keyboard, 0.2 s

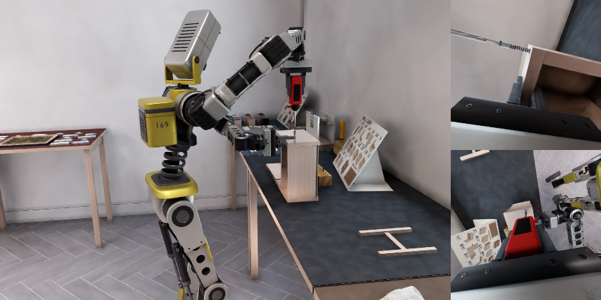R 263 181 1542, 0 100 0, -100 0 -10, 42. L 263 389 1603, 100 0 7, 0 100 0, 16. Base. Camera 1432, -1 25 97, 100 3 0

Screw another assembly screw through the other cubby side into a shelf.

R> f10 x10 L> x16
